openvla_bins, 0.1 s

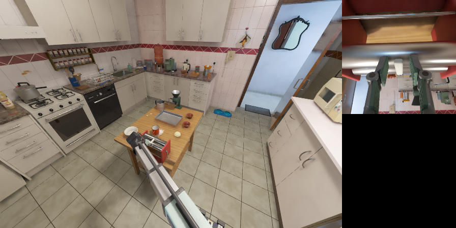R -178 247 940, 27 38 88, -88 -28 39, 36. Base. Camera 913, 0 -82 -58

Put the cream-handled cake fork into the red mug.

128 128 128 128 128 128 1 128 128 128
